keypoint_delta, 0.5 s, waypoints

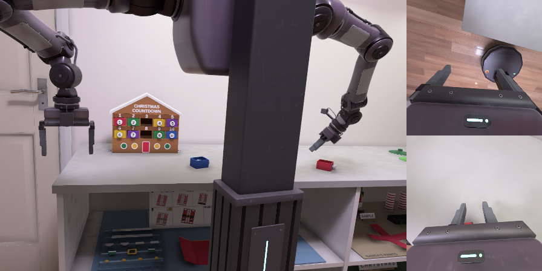R 509 299 1352, -51 79 34, 60 4 80, 38. L -368 239 862, 0 100 0, 93 0 36, 110. Base. Camera 372, 1 20 98, 100 -6 0

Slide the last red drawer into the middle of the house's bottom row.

R606518383485485511481480514 L500500500500500500500500500 B500500500
